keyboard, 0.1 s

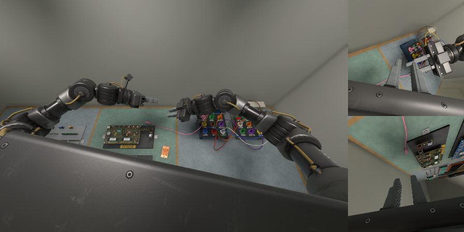R -20 584 353, -76 63 18, -22 1 -98, 21. L -99 513 385, 81 53 26, 55 -50 -67, 21. Base. Head 12 60. Camera 759, 0 87 50, 100 0 0

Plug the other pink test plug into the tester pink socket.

R> a24 f14 w6 e1 j1 L> a21 f4 s1 i6 e8 j5
